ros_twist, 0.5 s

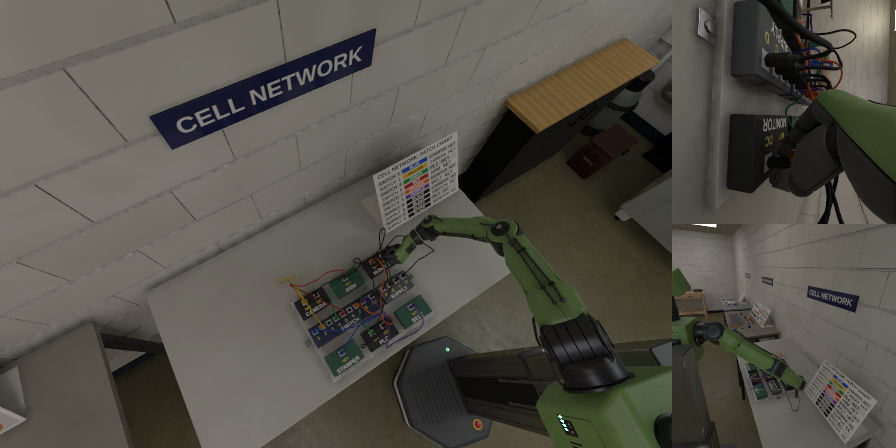R 254 -607 912, 64 -38 -66, 54 84 4, 7, tips 14 31 124, 16 63 125, 6 43 70, -10 40 64. Base. Camera 584 -256 2116, -13 -40 -91, -96 27 2

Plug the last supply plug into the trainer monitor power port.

twist: {linear: {x: -0.022, y: 0.009, z: 0.047}, angular: {x: 0.37, y: -0.02, z: 0.05}}
gripper: {position: 0.008}
thumb: {thumb_x: 0.000, thumb_y: 0.000, thumb_z: 0.000}
index: {index_x: -0.001, index_y: 0.002, index_z: 0.000}
middle: {middle_x: 0.001, middle_y: 0.000, middle_z: 0.004}
ring: {ring_x: 0.000, ring_y: 0.000, ring_z: 0.002}
cmd_vel: {linear: {x: 0.000, y: 0.000}, angular: {z: 0.000}}
